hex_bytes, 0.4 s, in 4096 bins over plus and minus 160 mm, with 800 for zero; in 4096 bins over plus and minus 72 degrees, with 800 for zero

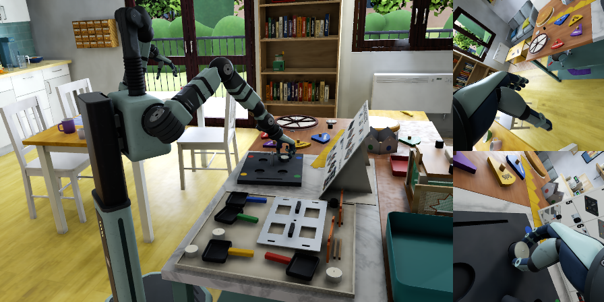R 222 625 1525, -1 100 1, 95 1 31, 32, tips 13 12 105, 20 56 105, 5 56 105, -9 36 47. L -317 318 1913, 0 100 0, -86 0 -52, 81, tips 13 10 103, 18 -89 104, 3 -89 105, -11 -90 102. Base. Camera 1518, -2 36 93, 100 5 0

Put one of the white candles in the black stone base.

7FB7FB858800800800C9B800800800800800800800800800800800800800800800800800800000800800800800800800800800800800800800800800800
